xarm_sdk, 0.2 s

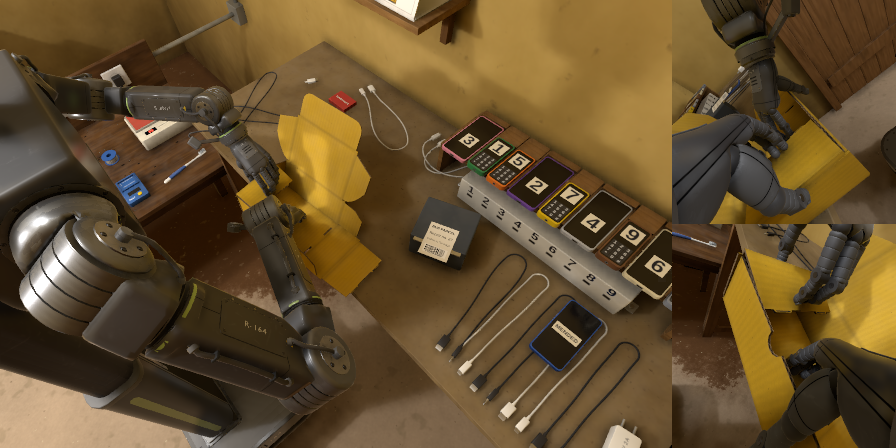R 334 -39 872, -11 -7 -99, 74 66 -13, 81, tips 13 -12 103, 18 89 104, 3 86 106, -11 90 102, -23 88 86. L 360 87 926, 1 -3 -100, -9 100 -3, 47, tips 15 -14 105, 18 -75 105, 4 -73 104, -11 -66 103, -23 -67 92. Base. Camera 167 -533 1668, 29 46 -84, 77 -64 -9
right.set_servo_cartesian([334.1, -39.1, 871.6, -172.7, -1.3, 131.8])
right.set_gripper_position(850)
right.move_thumb(12.9, -11.8, 102.8)
right.move_index(17.7, 88.6, 104.4)
right.move_middle(3.5, 85.9, 106.0)
right.move_ring(-10.9, 89.9, 102.3)
right.move_little(-23.5, 88.0, 85.7)
left.set_servo_cartesian([359.8, 87.2, 925.9, -178.2, 0.6, -174.7])
left.set_gripper_position(497)
left.move_thumb(15.0, -14.1, 104.5)
left.move_index(17.6, -75.2, 105.4)
left.move_middle(4.3, -72.6, 103.5)
left.move_ring(-10.6, -66.4, 102.6)
left.move_little(-22.8, -67.3, 91.7)
base.move(0.0, 0.0, 0.0)

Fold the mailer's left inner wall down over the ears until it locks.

right.set_servo_cartesian([337.1, -31.6, 859.1, -169.2, -2.0, 127.7])
right.set_gripper_position(739)
right.move_thumb(12.7, -9.4, 103.6)
right.move_index(18.0, 89.7, 104.1)
right.move_middle(4.5, 70.5, 108.1)
right.move_ring(-10.7, 89.1, 103.1)
right.move_little(-23.4, 88.2, 85.7)
left.set_servo_cartesian([377.2, 99.4, 915.1, -180.2, 0.3, -178.5])
left.set_gripper_position(323)
left.move_thumb(13.2, -17.2, 104.5)
left.move_index(17.2, -65.8, 105.4)
left.move_middle(3.0, -68.4, 105.5)
left.move_ring(-10.7, -65.5, 102.6)
left.move_little(-22.8, -66.7, 91.7)
base.move(-0.2, -0.1, 0.0)
